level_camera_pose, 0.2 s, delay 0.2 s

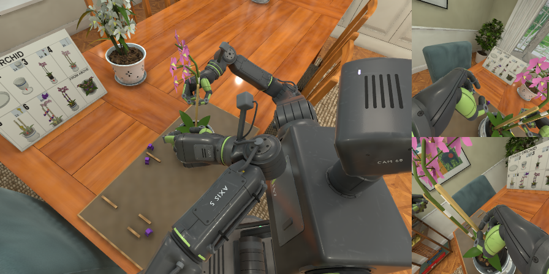R 5 558 546, 4 41 -91, -100 -1 -4, 0, tips 17 35 107, 19 52 108, 6 45 63, -10 43 56, -21 40 53. L -21 448 353, -24 57 78, 95 -1 30, 10, tips 18 -30 106, 18 -65 108, 6 -43 74, -10 -40 66, -22 -38 59. Base. Camera 1573, 6 80 60, 100 -7 0
R501640386504541409400499496000t500500500i500500500m500500500r500500500l500500500 L495612338476557578595499530010t500500500i500500500m500500500r500500500l500500500 B500500500

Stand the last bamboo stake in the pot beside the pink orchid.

R501640386504541409400499496004t500496501i499504500m500500501l500501500 L495612338476557578595500530009t500501500
